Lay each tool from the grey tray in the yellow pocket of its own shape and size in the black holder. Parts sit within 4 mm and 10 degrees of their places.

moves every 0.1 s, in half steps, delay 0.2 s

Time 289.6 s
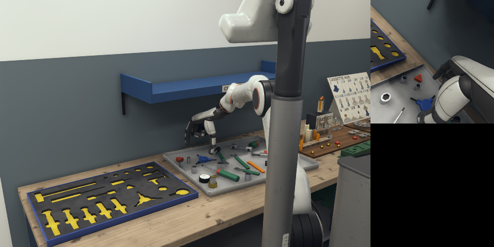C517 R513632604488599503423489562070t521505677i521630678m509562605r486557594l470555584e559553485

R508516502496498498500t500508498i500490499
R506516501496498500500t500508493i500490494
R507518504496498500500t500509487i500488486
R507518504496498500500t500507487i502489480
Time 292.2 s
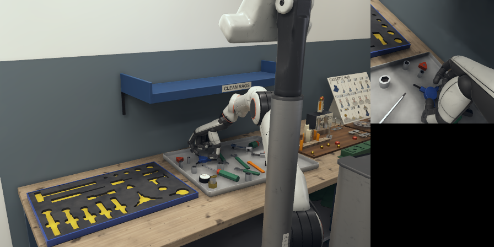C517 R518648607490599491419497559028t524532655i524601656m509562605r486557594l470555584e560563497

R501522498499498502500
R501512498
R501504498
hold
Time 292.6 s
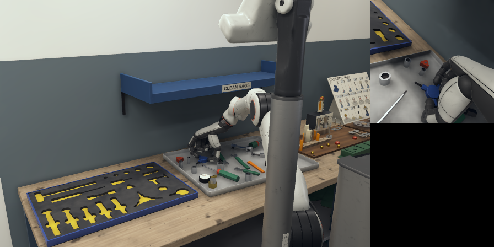C517 R518651607489599490418497557028t524532655i524601656m509562605r486557594l470555584e560564498

hold
Rt500505500i500497500
Rt501508500i500495500
Ri500495500
Ri500495500
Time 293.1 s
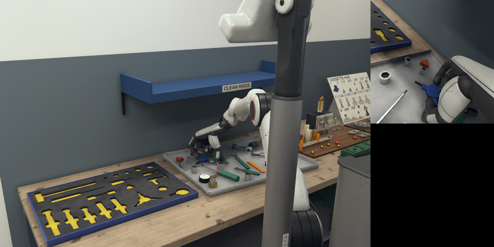C517 R518652607489599490418497558024t524535655i524600656m509562605r486557594l470555584e560565499

Ri501495500
Rt499498499i500499499
Rt500502498i501497498m500500497r500500497l500500498
Rt500506497i501494497m500499495r500500496l501500496
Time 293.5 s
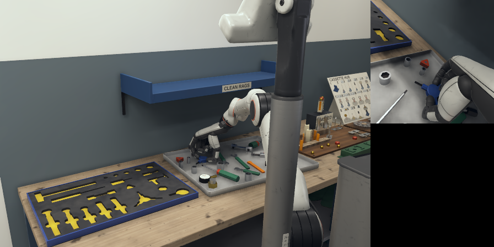C517 R518652607489599490418497558018t524539655i524595657m509562605r486557594l470555584e560565499

Rt501507498i501493498r500500496
R501490498t501508498i501492498m500500495r500500496l501501496
R501484498t501509498m500500495r500500496l501501496
R501480498m500500496r500501496
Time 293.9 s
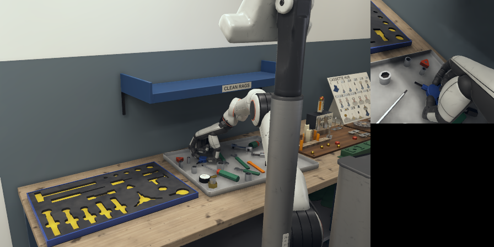C517 R518652607489599490418497558017t524539654i524594655m509561601r486557590l470556581e560565499

R499482497i501492497m500500496r500501496l500501497
R499486497t501509497m500500496r499501496l500501497
R501492498m500500496r499501496l500501497
Rm500501497l500501497
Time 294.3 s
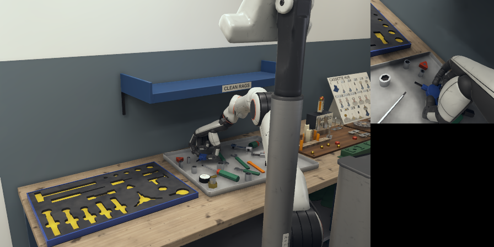C517 R518648607489599491418496558017t524539655i524593656m509561594r487558584l470557576e561564498

hold
Rm500502498r500502498l500501499
hold
R497494496
R490484484r499502499
R481472468
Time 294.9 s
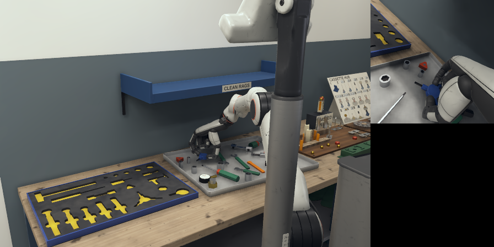C517 R518648607489599490418497558018t524539655i524593656m509563589r486560580l469559572e561564498

R463470440503498499500
R449476420
R441482409501496498500
R440488406
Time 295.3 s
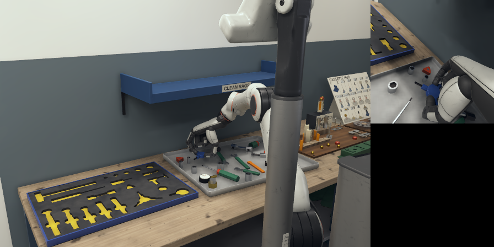C517 R514644601489599491418496557018t524539655i524593656m509563589r485561579l469559572e559558491

R440492406498496499500
R440494404
R441496404
R443498405500496500500
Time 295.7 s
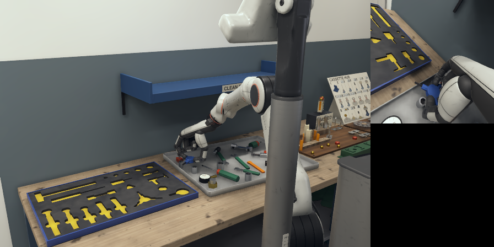C517 R501642581490599492417496555018t524539655i524593656m509563589r485561579l469559572e556547475

R442498403
R442496403498496499500
R441498404
R443498405498496499500
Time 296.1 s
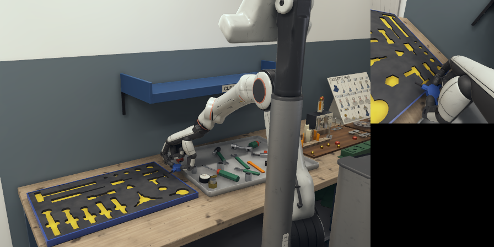C517 R490641563491599492416497554018t524539655i524593656m509563589r485561579l469559572e555541460

R443500405
R443500405499496502500
R444502408499496502500
R447506412
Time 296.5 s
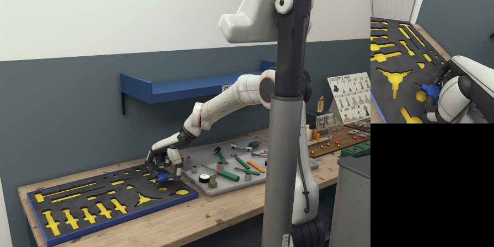C517 R477642542492599492415498552018t524539655i524593656m509563589r485561579l469559572e556538448

R458512429500498500500
R470516449
R483514471499498502500
R495510488
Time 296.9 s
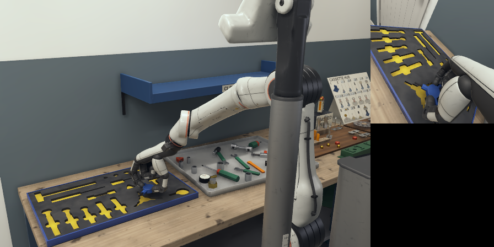C517 R464644521493599492414498551018t524539655i524593656m509563589r485561579l469559572e558537441

hold
R502500501
hold
hold
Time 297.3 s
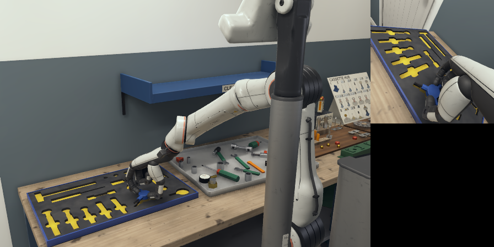C517 R462646517493599492413498550018t524539655i524593656m509563589r485561579l469559572e558537440

hold
hold
R504502500499500502500
R504506502498500504500
R504508502
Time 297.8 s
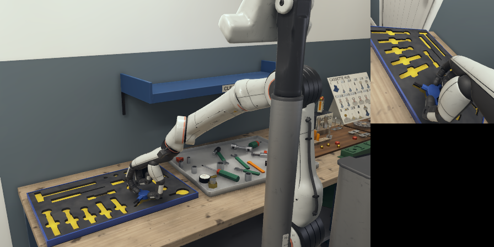C517 R461646517492599492413497550018t524539655i524593656m509563589r485561579l469559572e558537440

R503508499
R501506498
hold
hold
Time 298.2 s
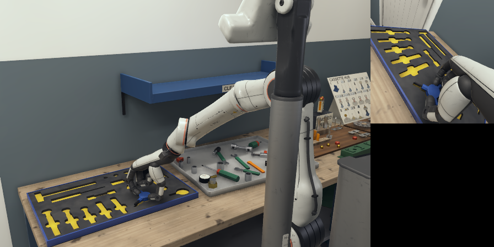C517 R462648517491599491413497550018t524539655i524593656m509563589r485561579l469559572e558537441

Rt502509497
hold
hold
R503498499501498498500t501505499i501496499
